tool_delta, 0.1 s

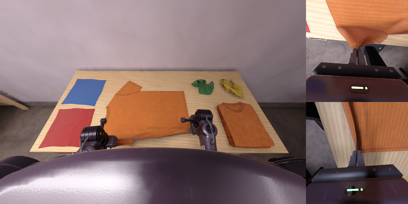R 256 686 203, 0 100 -5, 0 5 100, 3. L -238 617 95, -2 100 -3, 100 2 0, 4. Base. Head 0 58. Camera 1567, 0 85 53, 100 0 0

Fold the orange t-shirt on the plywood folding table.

R500491503500500500501 L500500500500500500501
